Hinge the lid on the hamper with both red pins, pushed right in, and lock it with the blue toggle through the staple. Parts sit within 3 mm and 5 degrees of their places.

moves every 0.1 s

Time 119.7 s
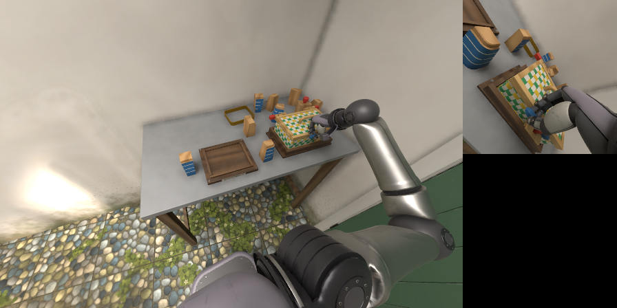C552 R579609356516598507468498595005t513529604i520547606m505547605r491535547e599596267 E474551

hold
hold
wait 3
Rt500507498i500496499m500496499
Rt501500500i500499500m500499500
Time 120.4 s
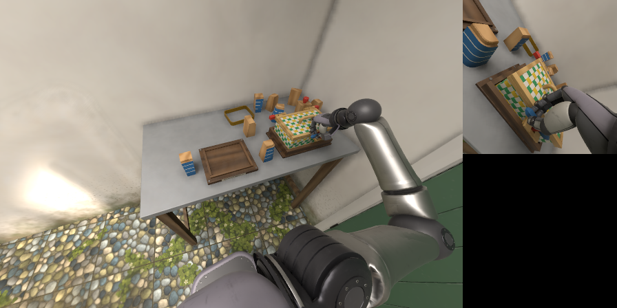C552 R580609357516598508468498595005t513529604i520547606m505547605r491535547e599596267 E474551

Rt500498500i500502500m500502500
Rt500497500i500503500m500503500
Rt500497500i500504500m500504500
Rt500498500m500503500
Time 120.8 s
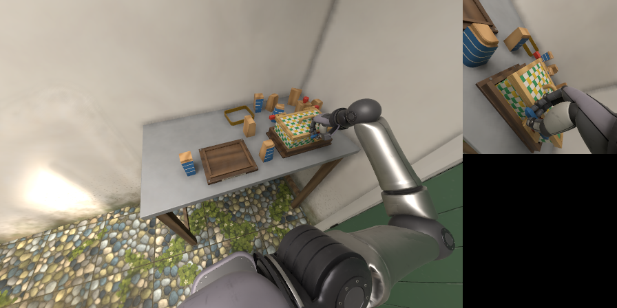C552 R580609357516598508468498595011t513526604i520549606m505550606r491535547e599596267 E474551

Rt500501500i500504500m500503500r500499503
Rt500501500r500499504
R499495500t499500500m500502500r500500505
R499486500t500499500r500499505
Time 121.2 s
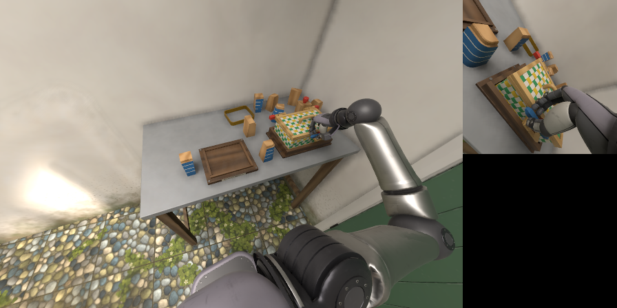C552 R580608357516598508468498595014t513526605i520553606m505553606r491535551e599596267 E474551

R499473499t500493500i500507500m500507500
R498462498t500492500i500508500m500508500r500499503
R495455492
R489455481t500491500i500509500m500509500
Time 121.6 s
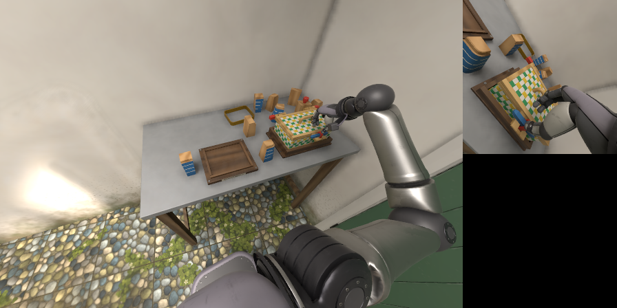C552 R579597356516598508468498595029t513519605i520560606m505560606r491534555e599592270 E474551

R484459472t500495500i500505500m500505500
R481465466t500491500i500509500m500509500
R482473468t500496500i500504500m500504500
R485480475t500493500i500506500m500506500
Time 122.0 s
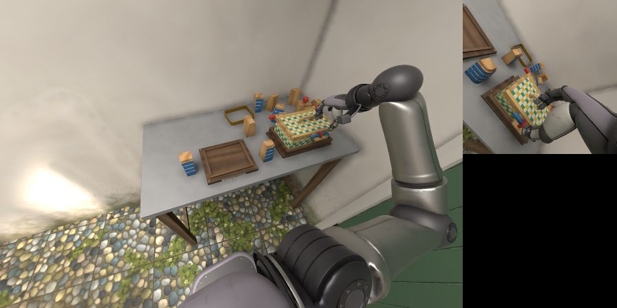C552 R574584345516598508468497595045t512511605i520569606m505568606r491534555e599591271 E474551

R490488484
hold
hold
R499499499
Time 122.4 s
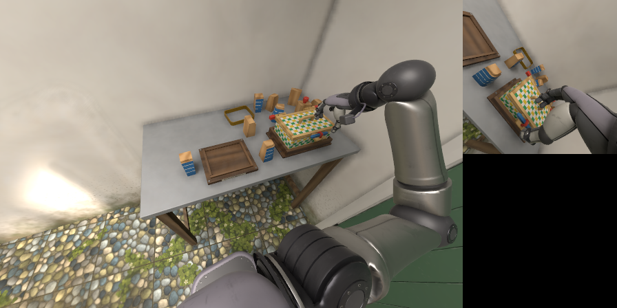C552 R572581341516598508468498595052t512507605i520572606m505572606r491534555e599591272 E474551

hold
hold
hold
hold
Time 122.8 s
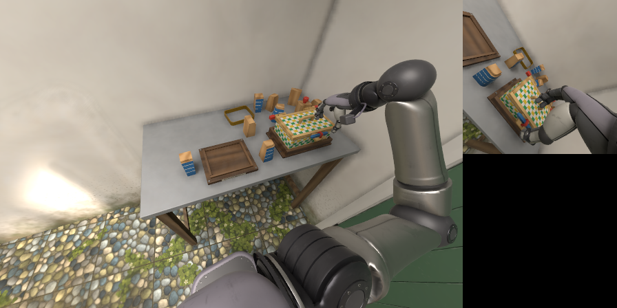C552 R572581341516598508468498595052t512507605i520572606m505572606r491534555e599591272 E474551

hold
hold
hold
hold
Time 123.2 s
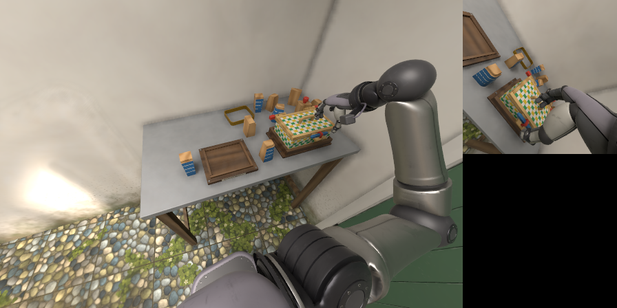C552 R572581341516598508468498595052t512507605i520572606m505572606r491534555e599591272 E474551

done
